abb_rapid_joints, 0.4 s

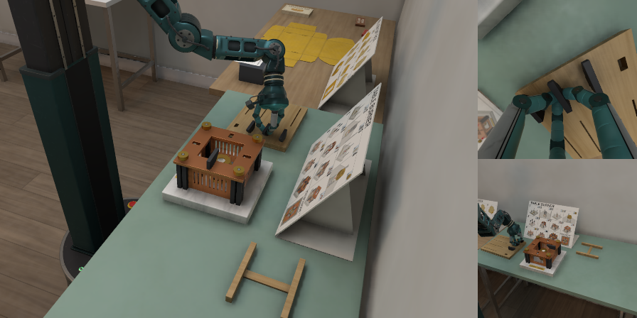R joints -24 31 55 -40 -85 -89, 534 126 45, 0 0 -100, -44 90 0, 5, tips 0 -7 151, 16 9 152, -6 3 151. Torso joints 811. Base. Camera 758 -937 768, -23 75 -62, 94 33 5
MoveAbsJ [-24.1,30.6,55.3,-40.2,-85.3,-88.9], vmax, fine, tool0;
g_MoveTo 4.7;
Set_thumb [0.0,-7.2,150.8];
Set_index [15.6,9.0,152.2];
Set_middle [-5.8,3.4,150.7];
Set_torso [811.3];
Set_base [0.0,0.0,0.0];

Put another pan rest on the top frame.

MoveAbsJ [-24.1,29.6,64.1,-40.0,-91.3,-93.9], vmax, fine, tool0;
g_MoveTo 0.0;
Set_thumb [0.0,4.8,142.8];
Set_index [-5.4,-3.0,139.2];
Set_middle [11.2,-6.6,137.7];
